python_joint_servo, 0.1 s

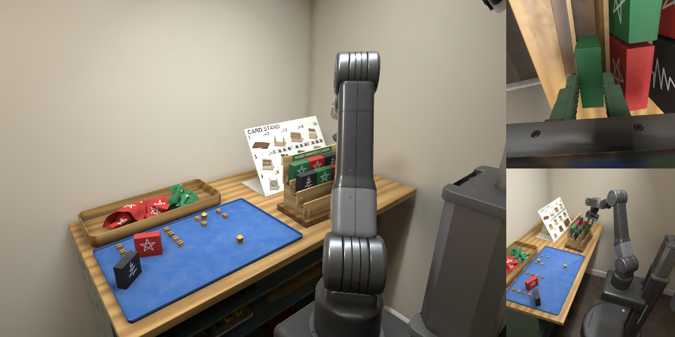R joints 48 41 66 7 67 -136, 434 -471 157, 15 -1 -99, 99 -8 15, 26. Torso joints 403. Base. Camera -268 495 618, 75 -56 -36, -60 -80 -2
arm.servo_j([0.832, 0.721, 1.147, 0.117, 1.162, -2.366])
arm.gripper.move(0.026)
torso.move(0.403)
base.move(0.000, 0.000, 0.000)

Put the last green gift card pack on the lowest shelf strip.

arm.servo_j([0.841, 0.730, 1.154, 0.133, 1.151, -2.390])
arm.gripper.move(0.000)
